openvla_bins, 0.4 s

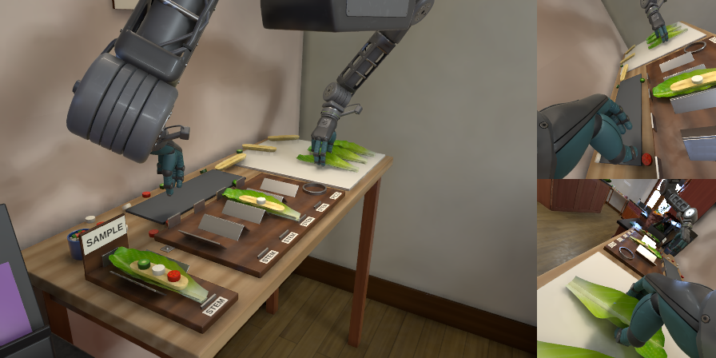R 184 -64 1394, -3 93 37, -51 30 -81, 37, tips 15 20 123, 24 73 125, 6 71 125, -10 42 59. L -225 16 990, -2 93 37, -7 36 -93, 30, tips 15 -24 125, 24 -69 125, 7 -69 126, -10 -40 66. Base. Camera 479, 2 -93 -37

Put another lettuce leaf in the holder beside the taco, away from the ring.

124 84 100 128 128 128 80 128 130 128 128 127 128 128 128 128 128 128 128 59 132 115 127 88 111 80 128 128 128 128 128 128 128 128 128 128 128 128 128 128 128
